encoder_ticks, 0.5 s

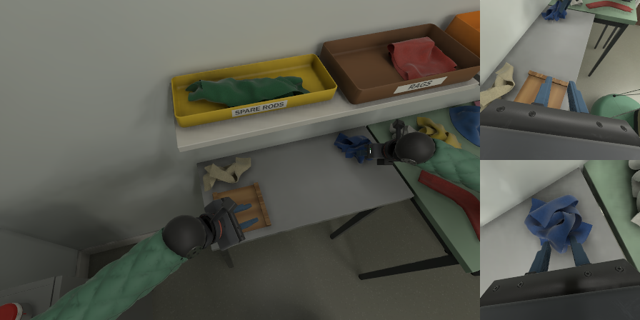R joints 60 61 -61 119 54 -80 66, 768 -321 44, 50 0 -87, -18 -98 -10, 38. L joints 90 71 -92 134 96 -37 -23, 607 158 147, 28 -74 -62, -96 -22 -17, 31. Torso joints 504. Base. Camera 417 211 748, 52 -9 -85, -21 -98 -3
2730,2737,1352,3399,2661,1134,2795,38,3069,2853,1004,3572,3144,1628,1788,31,504,0,0,2048

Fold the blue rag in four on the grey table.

2728,2739,1353,3401,2659,1139,2796,23,3069,2853,1004,3572,3144,1628,1788,31,504,0,0,2048
